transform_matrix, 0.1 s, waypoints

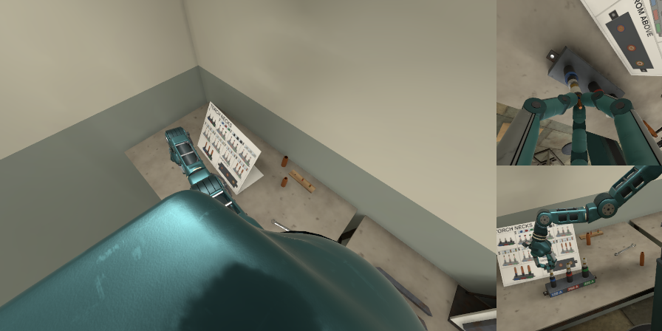R 140 541 155, 6 -24 -97, 23 -94 24, 6, tips 0 -11 152, 10 6 152, -10 6 153. Base. Camera 74 53 867, 34 40 -85, 76 -65 0
matrix: 0.971 0.231 0.055 0.140 0.238 -0.942 -0.239 0.541 -0.003 0.245 -0.970 0.155; gripper: 0.006; thumb: 0.000 -0.011 0.152; index: 0.010 0.006 0.152; middle: -0.010 0.006 0.153
base: 0.000 0.000 0.000

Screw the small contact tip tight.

matrix: 0.458 0.862 0.219 0.140 0.889 -0.444 -0.114 0.541 -0.001 0.247 -0.969 0.154; gripper: 0.011; thumb: 0.000 -0.013 0.152; index: 0.012 0.007 0.152; middle: -0.013 0.007 0.153
